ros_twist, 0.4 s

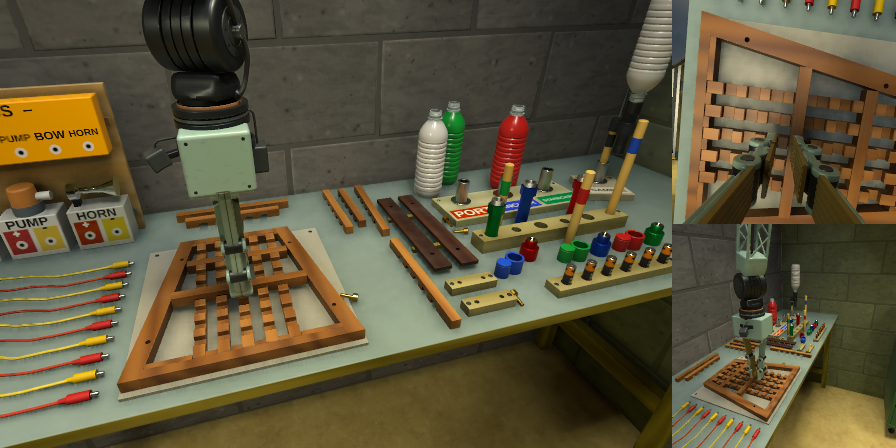R 664 -340 58, 0 0 -100, 100 -1 0, 20. Base. Camera 152 -356 429, 84 -23 -50, -27 -96 -2

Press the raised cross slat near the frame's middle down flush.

twist: {linear: {x: -0.001, y: 0.000, z: -0.027}, angular: {x: 0.00, y: 0.00, z: 0.00}}
gripper: {position: 0.020}
cmd_vel: {linear: {x: 0.000, y: 0.000}, angular: {z: 0.000}}
